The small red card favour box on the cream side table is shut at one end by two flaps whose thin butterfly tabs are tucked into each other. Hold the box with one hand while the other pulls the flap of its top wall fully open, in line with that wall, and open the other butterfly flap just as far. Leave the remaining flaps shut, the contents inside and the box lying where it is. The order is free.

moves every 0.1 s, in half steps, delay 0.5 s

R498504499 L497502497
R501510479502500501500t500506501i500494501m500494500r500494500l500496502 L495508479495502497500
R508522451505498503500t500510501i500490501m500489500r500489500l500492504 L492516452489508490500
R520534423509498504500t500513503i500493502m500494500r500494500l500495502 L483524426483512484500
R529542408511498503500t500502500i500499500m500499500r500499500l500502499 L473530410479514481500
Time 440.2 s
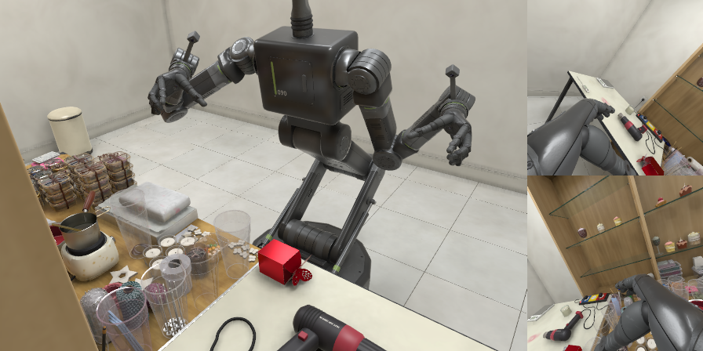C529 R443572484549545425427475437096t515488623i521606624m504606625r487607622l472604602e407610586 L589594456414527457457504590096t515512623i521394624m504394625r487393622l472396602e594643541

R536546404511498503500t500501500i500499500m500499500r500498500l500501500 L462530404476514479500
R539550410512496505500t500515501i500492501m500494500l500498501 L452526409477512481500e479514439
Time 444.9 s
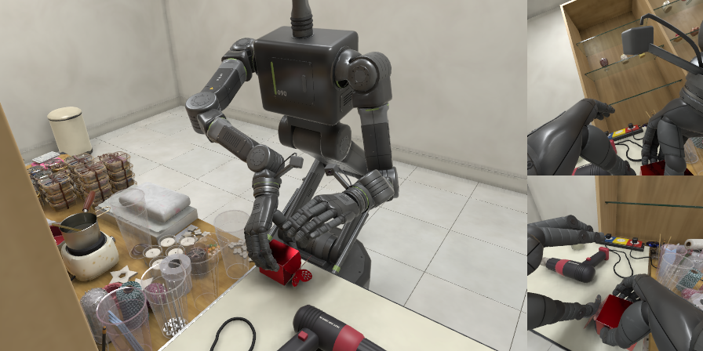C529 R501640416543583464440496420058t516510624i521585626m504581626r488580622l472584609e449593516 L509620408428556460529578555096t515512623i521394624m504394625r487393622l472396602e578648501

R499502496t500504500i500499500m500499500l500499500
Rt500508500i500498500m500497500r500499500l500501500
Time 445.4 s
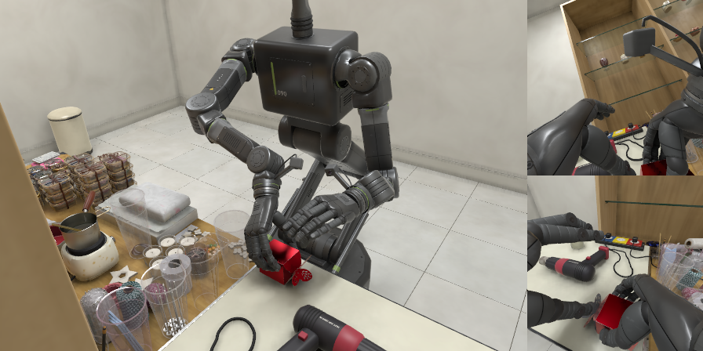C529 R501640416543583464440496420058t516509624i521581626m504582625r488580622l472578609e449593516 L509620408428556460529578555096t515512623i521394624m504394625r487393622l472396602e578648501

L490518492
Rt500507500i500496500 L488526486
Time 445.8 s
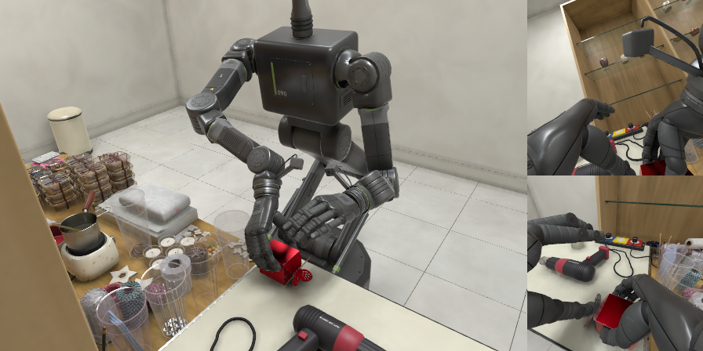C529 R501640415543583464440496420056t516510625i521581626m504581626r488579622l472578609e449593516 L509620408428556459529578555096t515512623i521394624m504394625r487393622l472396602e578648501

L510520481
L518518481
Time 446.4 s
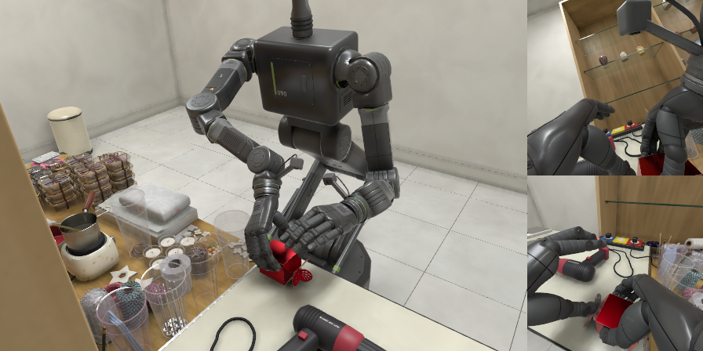C529 R501640415543583464440496420055t516510625i521581625m504580625r488579622l472577609e449593516 L508625405427556460529578555096t515512623i521394624m504394625r487393622l472396602e579648499

L511528487
L510528489
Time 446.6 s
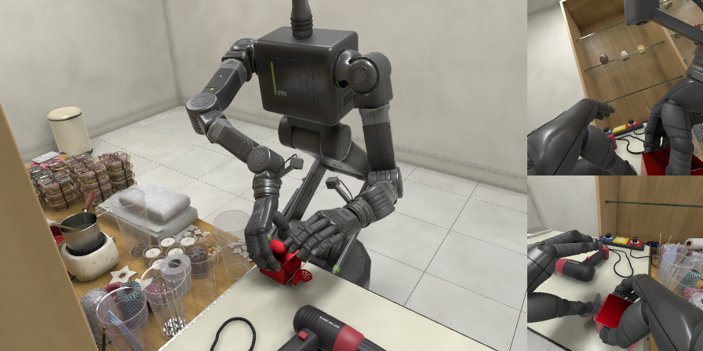C529 R501640415543583464440496420055t516510625i521581625m504580625r488579622l472577609e449593516 L510627403427556460529578555096t516512623i521394624m504394625r487393622l472396602e581647498

L506526492
L503522495
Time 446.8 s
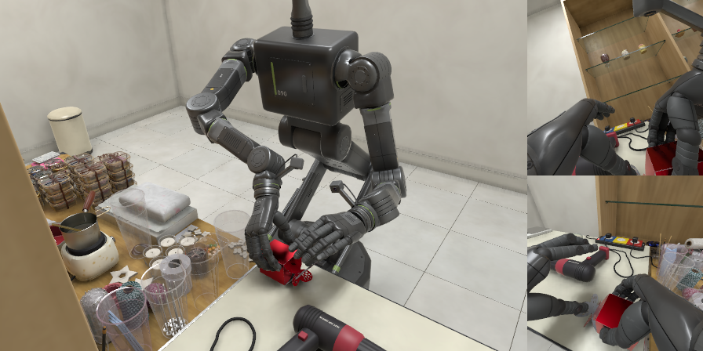C529 R501640415543583464440496420055t516510625i521581625m504580625r488579622l472577609e449593516 L511628401427556460529578555096t516512623i521394624m504394625r487393622l472396602e582647498

L501516496
L500506502500498500500
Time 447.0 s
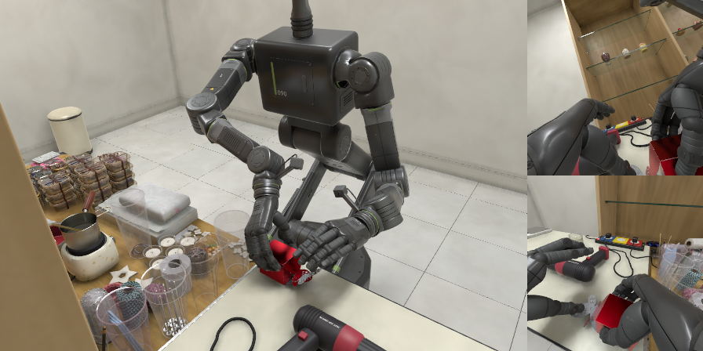C529 R501640415543583464440496420055t516510625i521581625m504580625r488579622l472577609e449593516 L513631400428556459529578555096t515512623i521394624m504394625r487393622l472396602e583646498

L505494511502492500500
L504484526502486500500e500510549
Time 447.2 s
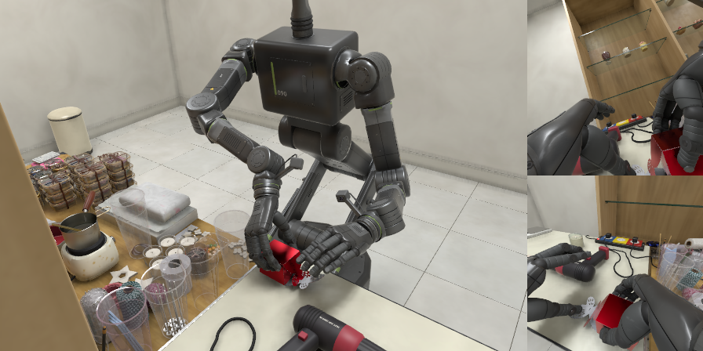C529 R501640415543583464440496420055t516510625i521581625m504580625r488579622l472577609e449593516 L514633399428556459529578555096t515512623i521394624m504394625r487393622l472396602e584646498

L500478539500482500500e489514563
L490482544500480500500e481516571
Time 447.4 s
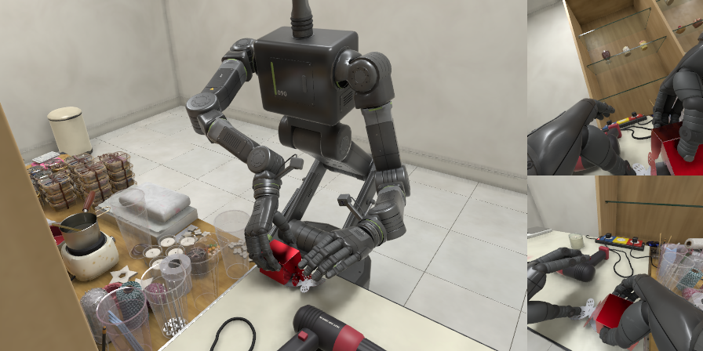C529 R501640415543583464440496420055t516510625i521581625m504580625r488579622l472577609e449593516 L515636398428556460529578555096t515512623i521394624m504394625r487393622l472396602e584646498

R498504499 L480490544500478500500e469516572
L475500531500480500500e454512563
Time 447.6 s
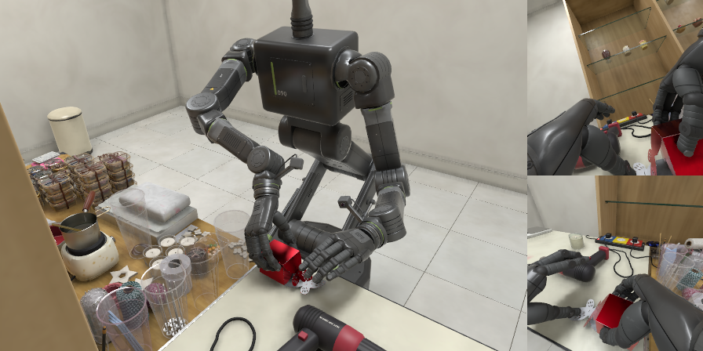C529 R501640415543583464440496420055t516510625i521581625m504580625r488579622l472577609e449593516 L515636398428556459529578555096t515512623i521394624m504394625r487393622l472396602e584646498

L474510513500482500500e451508550
L477516498500486500500e466504529
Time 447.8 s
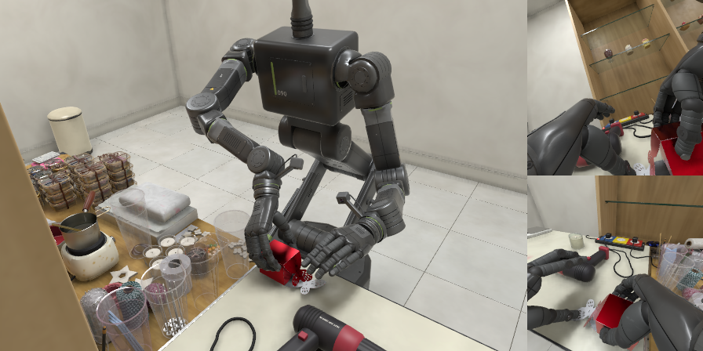C529 R501640415543583464440496420055t516510625i521581625m504580625r488579622l472577609e449593516 L517634401430556455525578558096t515512623i521394624m504394625r487393622l472396602e582648505

L481520488
L483520484500498498500
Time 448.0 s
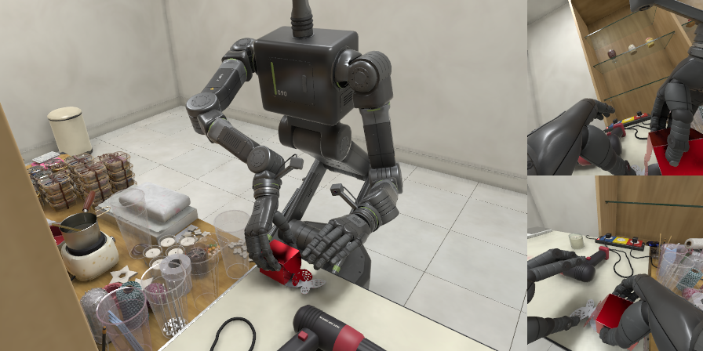C529 R501640415543583464440496420055t516510625i521581625m504580625r488579622l472577609e449593516 L516632406434556450521578559096t515512623i521394624m504394625r487393622l472396602e578650511

L487516483e520498489
L492512484
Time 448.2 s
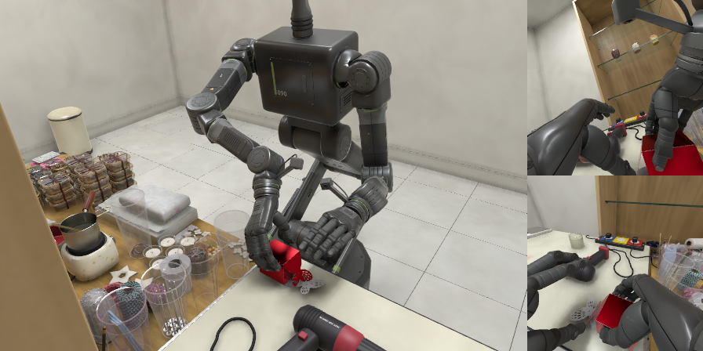C529 R501640415543583464440496420055t516510625i521581625m504580625r488579622l472577609e449593516 L514632409437556446516578561096t515512623i521394624m504394625r487393622l472396602e572651516

L500508485
L507502486
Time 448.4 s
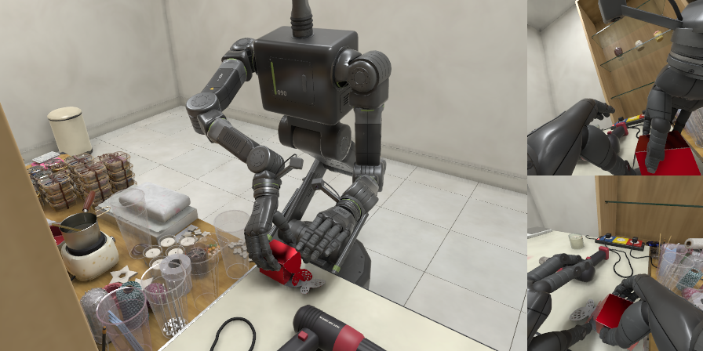C529 R501640415543583464440496420055t516510625i521581625m504580625r488579622l472577609e449593516 L512633408439556443514578561096t515512623i521394624m504394625r487393622l472396602e570651517

L511498487
L513494486
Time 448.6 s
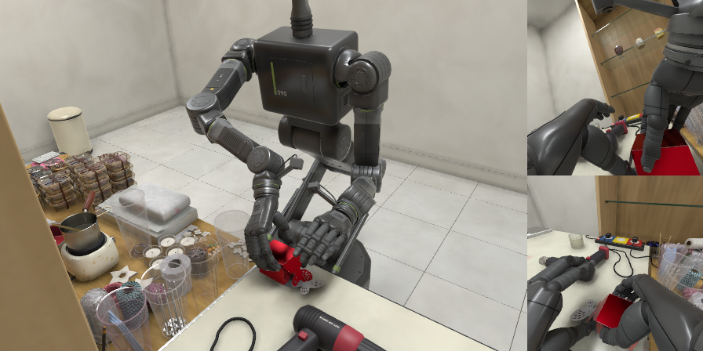C529 R501640415543583464440496420055t516510625i521581625m504580625r488579622l472577609e449593516 L510635406440556443514578562096t515512623i521394624m504394625r487393622l472396602e570651515

L515492486
L513490484e534494489
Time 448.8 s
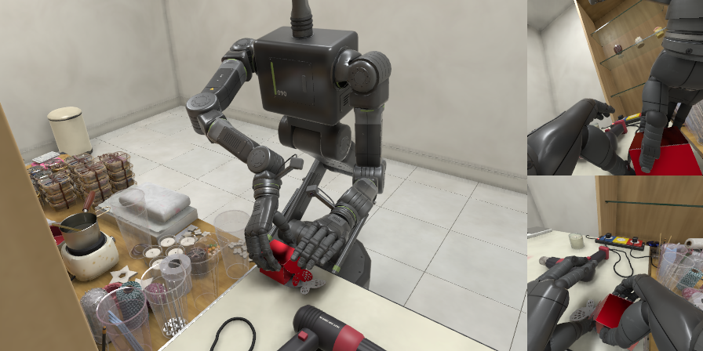C529 R501640415543583464440496420055t516510625i521581625m504580625r488579622l472577609e449593516 L510636405440556443514578561096t515512623i521394624m504394625r487393622l472396602e572651513

L511488487
L510490489
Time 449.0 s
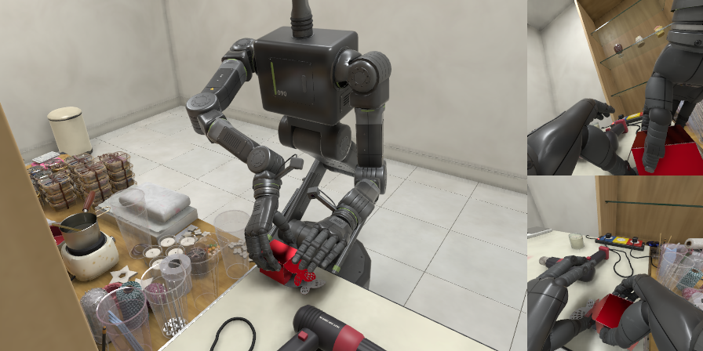C529 R501640415543583464440496420055t516510625i521581625m504580625r488579622l472577609e449593516 L511636404440556443514578561096t515512623i521394624m504394625r487393622l472396602e573651511

L508490490
Rt498507499m500499500r500499500 L504492493
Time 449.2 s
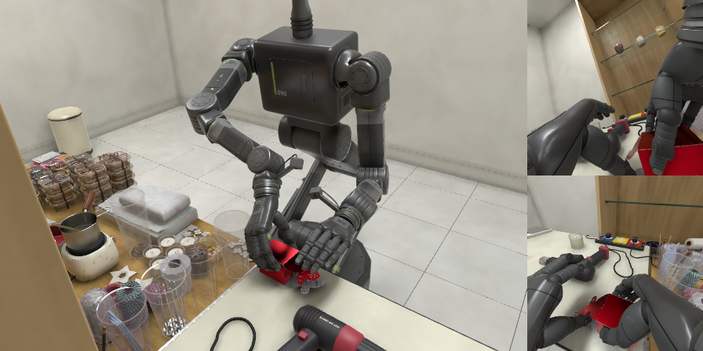C529 R501640415543583464440496420055t516510625i521581625m504580625r488579622l472577609e449593516 L512635403440556443514578561096t515512623i521394624m504394625r487393622l472396602e574650511

L501494496
L504498499t499499500
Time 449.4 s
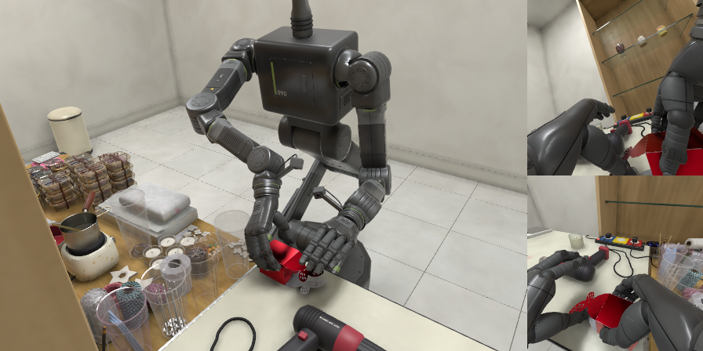C529 R501640415543583464440496420055t516510625i521581625m504580625r488579622l472577609e449593516 L514634401440556443514578561096t515512623i521394624m504394625r487393622l472396602e576650509

L510500506
L517502512500502500500
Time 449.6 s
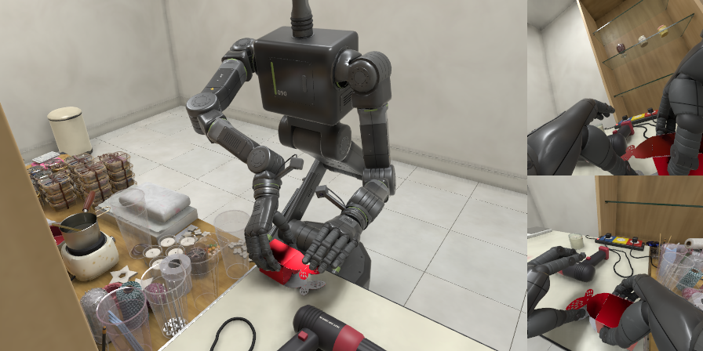C529 R501640415543583464440496420055t516511625i521581626m504580625r488579622l472577609e449593516 L515632400440556443514578561096t516513623i521394624m504394625r487393622l472396602e578649507

L526500514500504500500
L530498511500506500500
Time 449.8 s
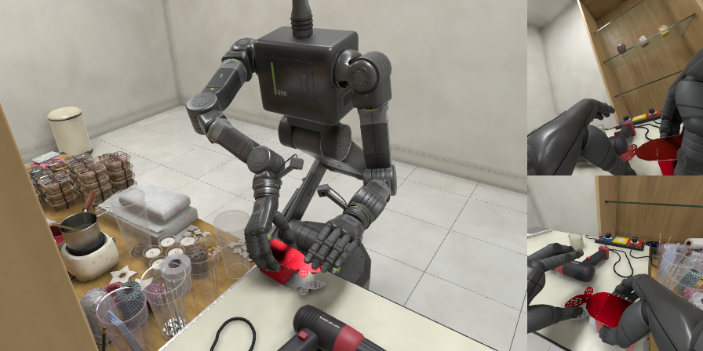C529 R501640415543583463440496420055t517511625i521581626m504580625r488579622l472577609e449593516 L516631399440556443514578562096t516513623i521394624m504394625r487393622l472396602e578649506

L529496507500508500500
L519496503
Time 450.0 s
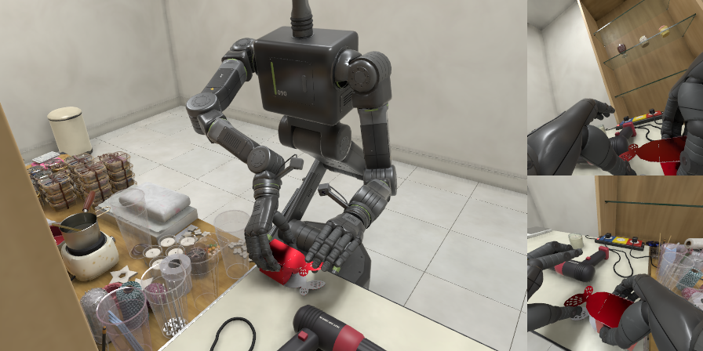C529 R501640415543583463440496420055t516511624i521581626m504580625r488579622l472577609e449593516 L516631399440556443514578562096t516513623i521394624m504394625r487393622l472396602e578649506

L507500502500504500500
L498502500
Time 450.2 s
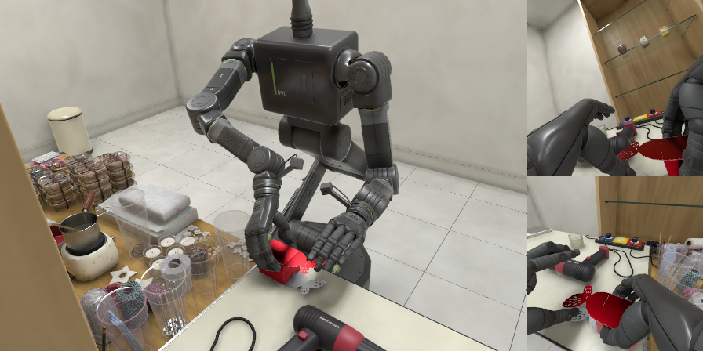C529 R501640415543583464440496420055t515511624i521581626m504580625r488579622l472577609e449593516 L518631401440556443514578561096t515512623i521394624m504394625r487393622l472396602e581649507

hold
L498502499
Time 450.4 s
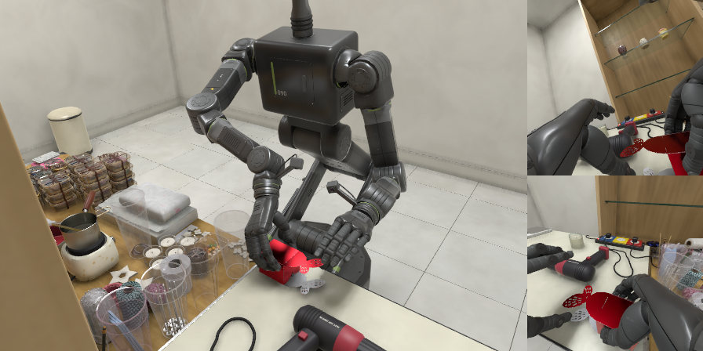C529 R501640415543583464440496420055t515511624i521581626m504580625r488579622l472577609e449593516 L522630402439556444516578561096t515512623i521394624m504394625r487393622l472396602e590646507

hold
hold
